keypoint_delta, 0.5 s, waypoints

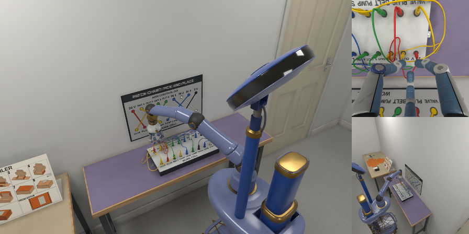R -194 1005 1186, 1 100 0, -100 1 9, 23, tips 0 -19 146, 17 9 146, -17 10 147. Base. Camera 1157, -3 57 82, 100 6 0

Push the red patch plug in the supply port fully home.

R477566504501500500492498501t500500500i500500500m500500499 B500499500
